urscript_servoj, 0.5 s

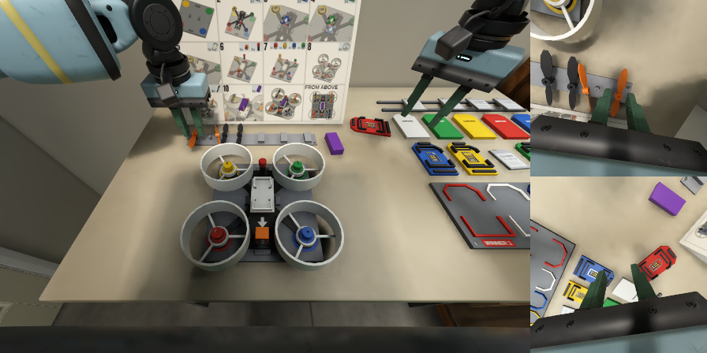R joints 145 49 -93 91 -76 101 -93, 553 -303 99, 0 1 -100, 70 71 1, 40. L joints 141 30 -101 83 104 -89 52, 592 170 30, 0 0 -100, 0 100 0, 24. Torso joints 274. Base. Head 0 52. Camera 229 0 317, 62 0 -79, 0 -100 0
servoj([2.5302, 0.8629, -1.6247, 1.5865, -1.3350, 1.7670, -1.6194]) # right
rq_move(163) # right
servoj([2.4651, 0.5255, -1.7633, 1.4531, 1.8170, -1.5520, 0.9030]) # left
rq_move(198) # left
set_torso([0.274])
set_base([0.000, 0.000, 0.0000])
set_head([0.0017, 0.9064])

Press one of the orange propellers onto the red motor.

servoj([2.4592, 0.5288, -1.7645, 1.4612, 1.8119, -1.5458, 0.9076]) # left
rq_move(254) # left
